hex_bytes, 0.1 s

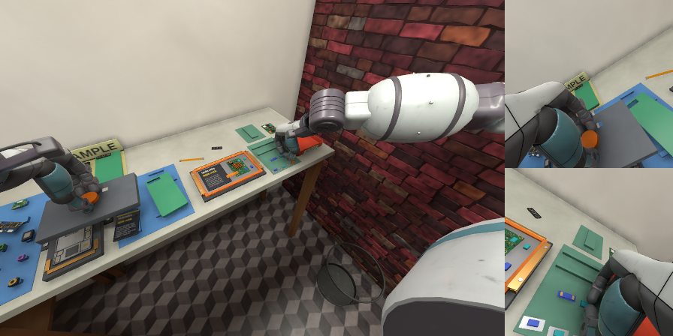R 119 427 501, 0 100 0, -40 0 92, 0, tips 24 45 133, 27 69 135, 9 54 88. L -360 310 225, 1 100 3, 53 2 -85, 27, tips 20 -34 154, 34 -82 154, 8 -83 154. Base. Camera 428, 0 70 71, 100 0 0

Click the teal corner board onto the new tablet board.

8007FD7F0800800800FFF8008008008008008008008017F4800800800800800800E4E8137F47F4800800800800800800800800800
